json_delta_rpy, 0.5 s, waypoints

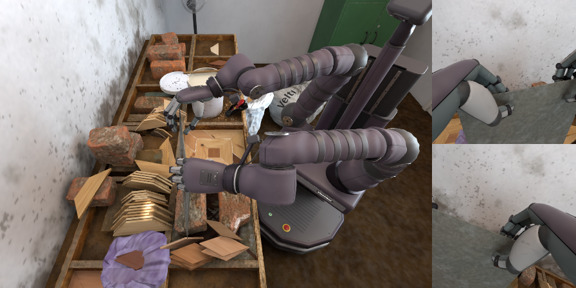R 593 -323 387, 53 -2 -85, 68 -59 43, 20, tips 15 24 139, 21 59 140, 4 59 140, -12 57 136, -27 59 121. L 672 -203 397, -4 -70 -72, -74 50 -45, 0, tips 16 -35 139, 21 -46 141, 4 -45 139, -12 -44 134, -27 -44 120. Camera 845 85 892, -44 -45 -78, -71 71 0

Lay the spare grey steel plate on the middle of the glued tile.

{"right": {"position": {"x": 0.1, "y": 0.0, "z": -1.7}, "rotation": {"roll": 0.0, "pitch": 0.1, "yaw": 0.0}, "grip": 0.05, "thumb": {"thumb_x": 0.1, "thumb_y": 7.7, "thumb_z": 0.0}, "index": {"index_x": 0.0, "index_y": -8.9, "index_z": 0.0}, "middle": {"middle_x": 0.0, "middle_y": -7.9, "middle_z": 0.0}, "ring": {"ring_x": 0.0, "ring_y": -9.9, "ring_z": 0.1}, "little": {"little_x": 0.0, "little_y": -9.9, "little_z": 0.0}}, "left": {"position": {"x": -0.2, "y": 0.5, "z": 1.9}, "rotation": {"roll": -0.2, "pitch": 0.0, "yaw": 0.0}, "thumb": {"thumb_x": 4.4, "thumb_y": -36.5, "thumb_z": -17.5}, "index": {"index_x": -4.0, "index_y": 26.0, "index_z": -16.0}, "middle": {"middle_x": 0.3, "middle_y": 4.3, "middle_z": -2.2}, "ring": {"ring_x": 0.1, "ring_y": 2.1, "ring_z": -0.6}, "little": {"little_x": 0.4, "little_y": 1.5, "little_z": -1.0}}}
